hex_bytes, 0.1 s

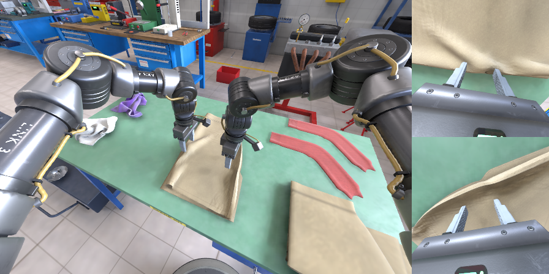R 98 502 380, 1 100 0, -43 0 -90, 60. L -78 502 462, 0 100 0, -43 0 -90, 60. Base. Head 0 45. Camera 1349, 0 71 71, 100 0 0

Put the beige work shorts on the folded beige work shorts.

82380183F80080080073F8037FE83C80080080074B800800800800800
